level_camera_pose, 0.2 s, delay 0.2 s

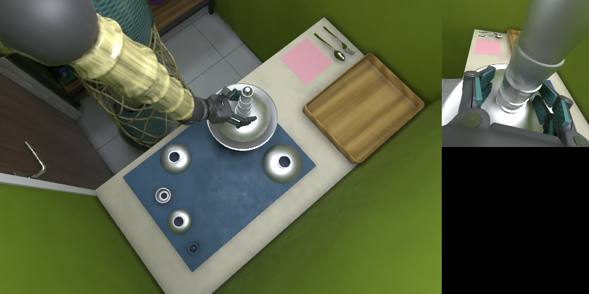R 80 882 349, 77 58 25, 31 -1 -95, 83. Camera 1116, 0 97 23, 100 0 0
R520720337577558525531499405083

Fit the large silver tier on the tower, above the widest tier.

R512718334577558525531499405083
